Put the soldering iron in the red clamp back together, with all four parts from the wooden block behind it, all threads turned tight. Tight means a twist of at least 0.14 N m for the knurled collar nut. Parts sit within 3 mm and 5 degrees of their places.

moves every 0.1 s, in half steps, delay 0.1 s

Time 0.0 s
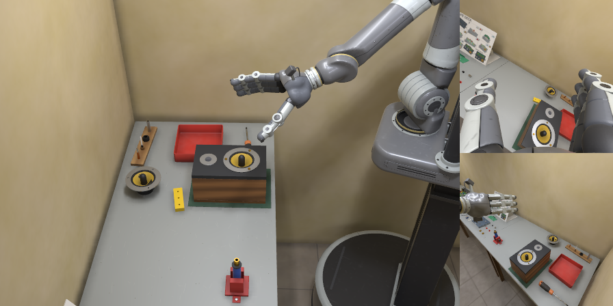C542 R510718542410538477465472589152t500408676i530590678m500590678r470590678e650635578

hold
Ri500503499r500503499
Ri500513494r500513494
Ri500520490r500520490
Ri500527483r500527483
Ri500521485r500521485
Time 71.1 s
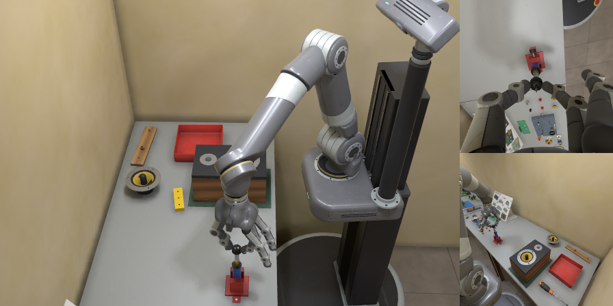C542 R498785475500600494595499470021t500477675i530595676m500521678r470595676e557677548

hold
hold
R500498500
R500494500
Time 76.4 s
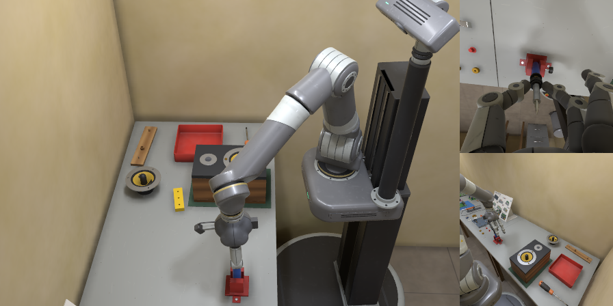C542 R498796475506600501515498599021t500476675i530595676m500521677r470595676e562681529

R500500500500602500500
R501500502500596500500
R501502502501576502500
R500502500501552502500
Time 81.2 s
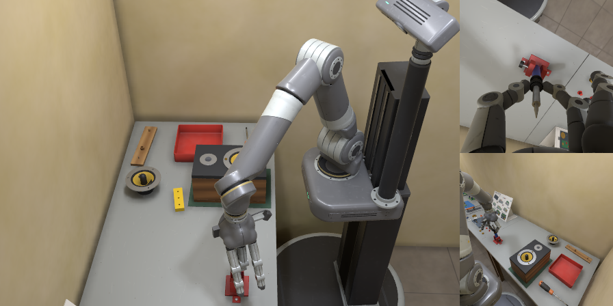C542 R498798475500600500516500401021t500476676i530606670m500521678r470607670e554680540

R500500500500600500500i500492504r500492504
R500500500500602500500
R500498500500602500500i500496502r500493503
R498498501500602500500i500496502
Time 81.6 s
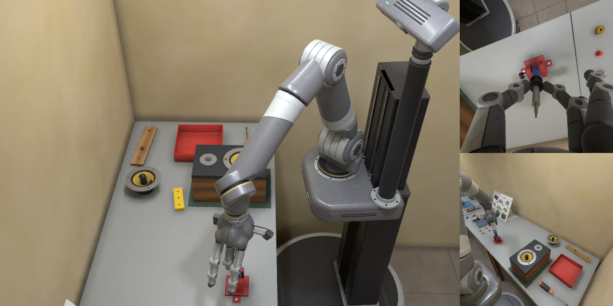C542 R497798475500600500442500419021t500476676i530598675m500521678r470598675e555680538

R498500501500604500500
R498500501500604500500
R498498501500602500500e515502486
R498498501500602500500
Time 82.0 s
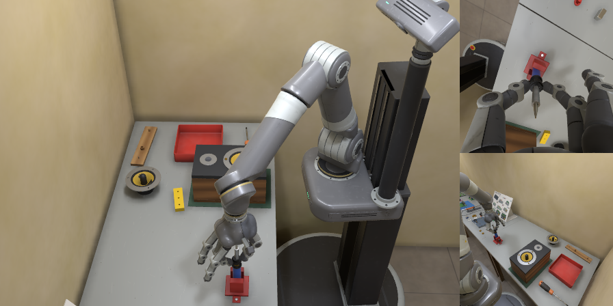C542 R497798475500600500401500484021t500476676i530595676m500521678r470595676e558680536

R501500502500602500500
R499500503500602500500
R499500503500604500500
R501500502500604500500
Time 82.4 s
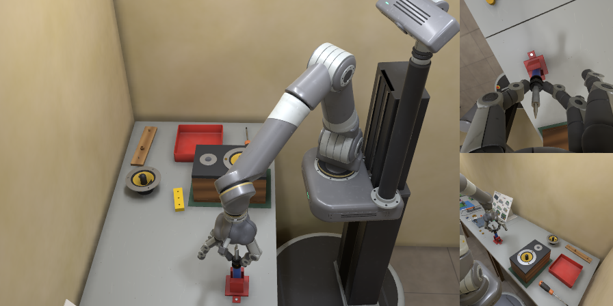C542 R497798475500600500420500559021t500476676i530595676m500521678r470595676e560680534

R501498502500602500500
R501500502500602500500
R501500502500602500500
R501498502500602500500
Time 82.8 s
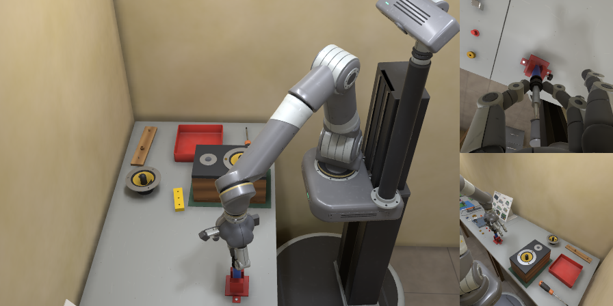C542 R497798475500600500485500599021t500476676i530595676m500521678r470595676e562680532

R501500502500602500500
R501500502500602500500
R501498502500602500500
R501500502500586500500
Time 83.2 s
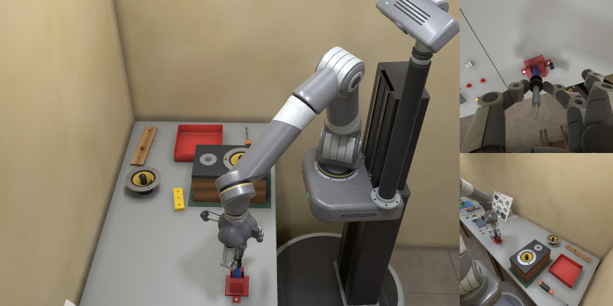C542 R497798475500600500560500580021t500476676i530595676m500521678r470595676e565681529

R503500501500566500500e515504484
R501498502500538500500
hold
hold
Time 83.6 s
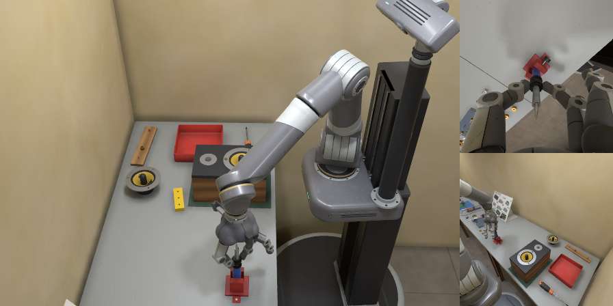C542 R498799475500600500582500557021t500476676i530595676m500521678r470595676e567681527

Rt500511497m500486495
R501498502500494500500t500504499m500494498
R501498502500480500500t500499500m500501500
R500500500500464500500t500498500m500502500
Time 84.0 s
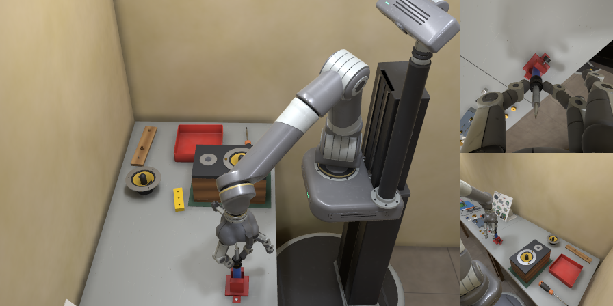C542 R498798475500600500578500563023t500475676i530595676m500521678r470595676e567681527

R500500500500436500500t500497500m500503500
R500500500500410500500t500497500m500504500
R500500500500400500500m500503500
R500498500500398500500i500511494r500511494
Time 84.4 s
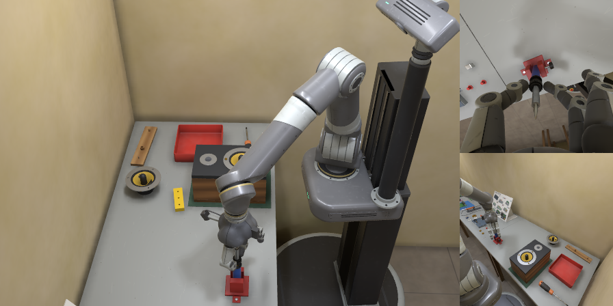C542 R498799475500600500527500596030t500472676i530595676m500525678r470595676e564681530

R498498501500398500500i500517491m500501500r500520489
R500500500500398500500i500522486m500501500r500520488
R500500500500396500500r500514490
R500500500500398500500i500511491r500511492
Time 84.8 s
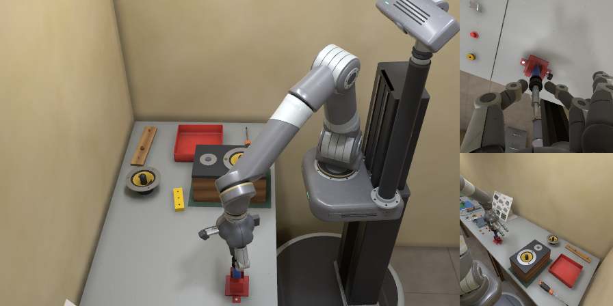C542 R498798475500600500451500587032t500471676i530616664m500527678r470616664e561680533

R498500501500398500500i500507494r500508494
R500500500500398500500i500505496r500505496
R500500500500398500500
R500500500499398498500i500501499r500502498
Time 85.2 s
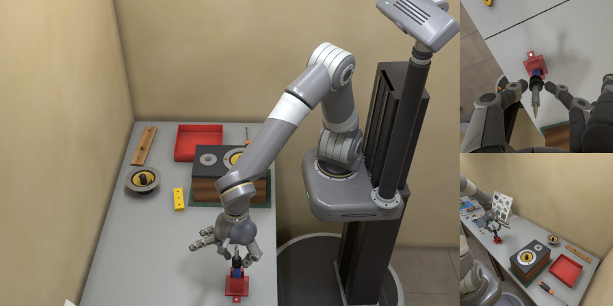C542 R497798475499600500404499526032t500471676i530624657m500527678r470622659e559680535

R500500500499398498500r500504497
R500500500500398500500
R500498500500398500500i500501499r500502498
R500500500500398500500
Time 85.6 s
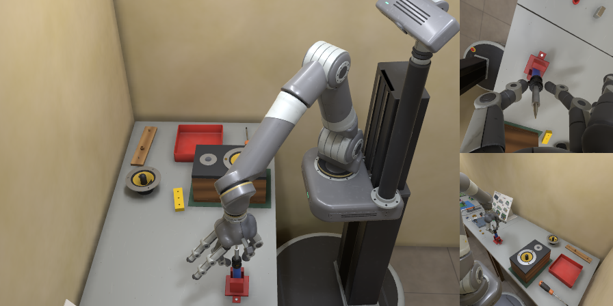C542 R497798475500600500413500450032t500471676i530624657m500527678r470625657e556680537

R500500500500398500500e495500504
R500500500500398500500
R502500499500398500500
R500500500500400500500
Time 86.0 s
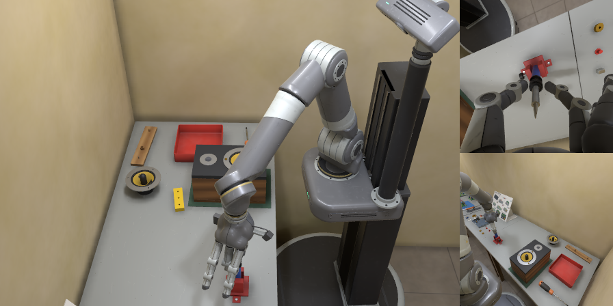C542 R497798475500600500474500403032t500471676i530624657m500527678r470625657e555680539

R500500500500400500500
R501500502500398500500
R501500502500398500500
R500500500500400500500t500506499m500496500
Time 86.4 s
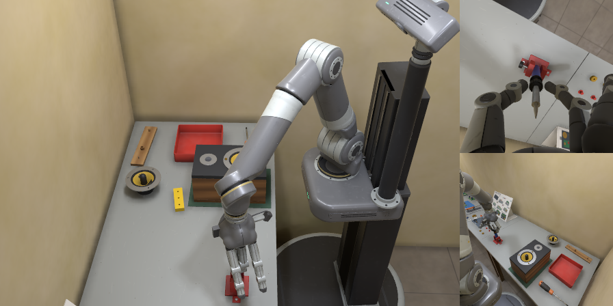C542 R498798475500600500550500413032t500471676i530624657m500527678r470625657e552680541

R500500500500414500500m500495500
R500500500500434500500t500506500m500495500
R501498502500456500500t500501500m500495500
R502498499500476500500t500502499m500497499
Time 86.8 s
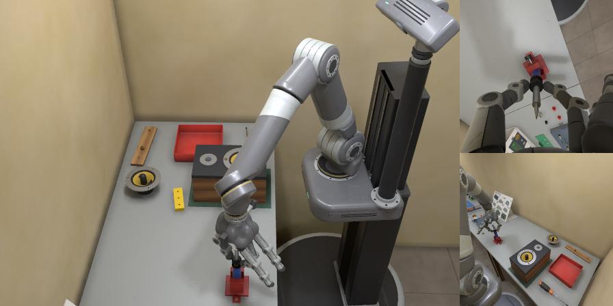C542 R498798475500600500587500450024t500475676i530624657m500523678r470625657e551680542

R502500499500494500500t500506498i500496503m500491497r500496504
R500500500500508500500t500511496i500493506m500486494r500493506
R500500500500528500500t500513496i500492506m500484494r500493506
R499500498500550500500i500492506m500484494r500492506
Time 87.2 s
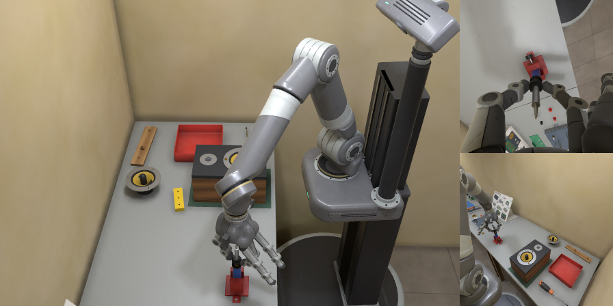C542 R498799475500600500584500445022t500476676i530618662m500521677r470619662e551680542

R499498498500572500500i500492506r500492506
R500498500500590500500t500512496i500492505r500492506
R500498500500596500500i500492505r500492505e516500488
R499498498500598500500i500492505r500492505
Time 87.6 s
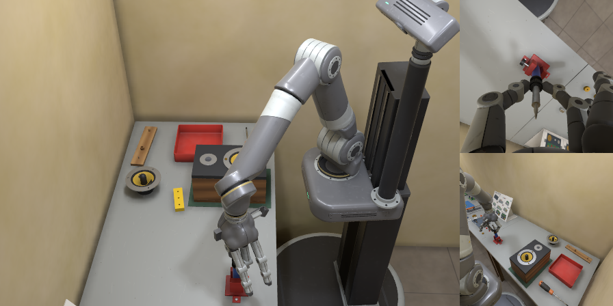C542 R498799475500600500535500406021t500476676i530608669m500521677r470610669e553680540

R499500498500600500500i500492505r500493504
R498500501500600500500i500492504r500492504
R498498501500602500500i500491504
R498498501500604500500i500493503r500494503
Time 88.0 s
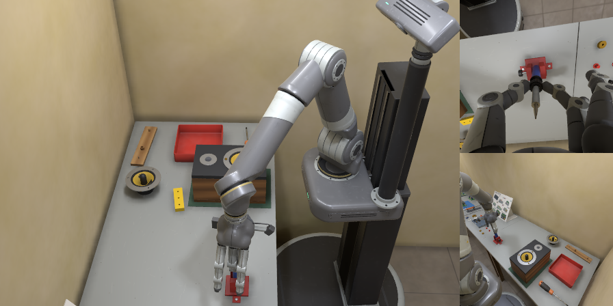C542 R498799475500600500459500409021t500476676i530599674m500521677r470600674e555680538

R498500501500602500500r500494503
R498500501500602500500
R499498503500604500500
R499498503500602500500
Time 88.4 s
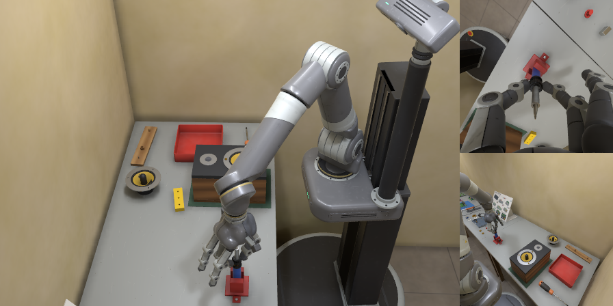C542 R497799475500600500406500465021t500476676i530595676m500521678r470595676e557680536

R499500503500602500500
R499500503500604500500
R501498502502602499500
R501498502502602499500
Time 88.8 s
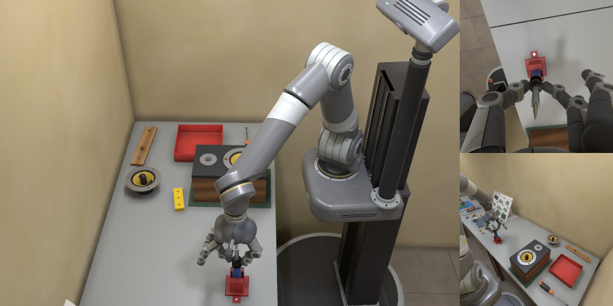C542 R497799475500600500409500542021t500476676i530595676m500521678r470595677e559680534

R501500502500602500500e515500486
R502498504500602500500
R502498504500602500500
R501500502500604500500
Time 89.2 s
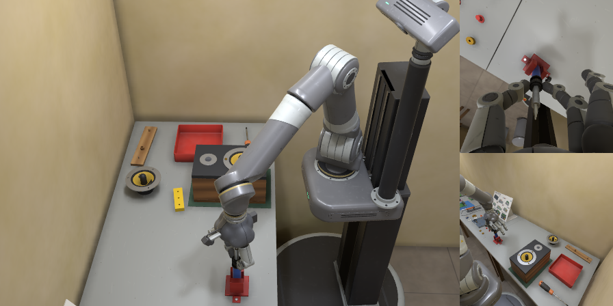C542 R497799475500600500466500594021t500476676i530595676m500521677r470595677e562680532

R503500501500604500500
R503498501500602500500
R503498501500602500500
R503500501502602499500
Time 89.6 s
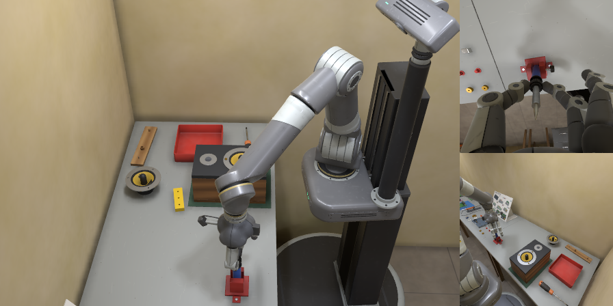C542 R497799475500600499543500590021t500476676i530595676m500521677r470595677e564681530

R503498501502586499500
R503498501500564500500
R503498501500536500500
R502498499500514500500
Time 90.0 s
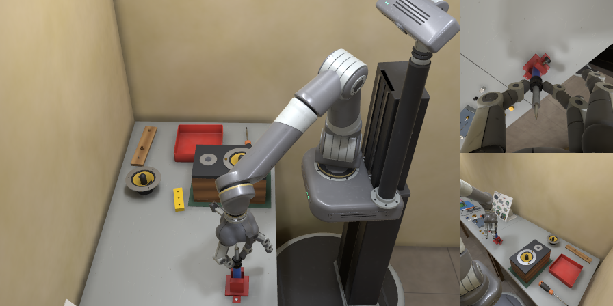C542 R498799475500600500581500558021t500476676i530595676m500521677r470595677e566681527

hold
hold
R500498500500496500500t500508498m500490497
R501498502500492500500t500501500m500498500
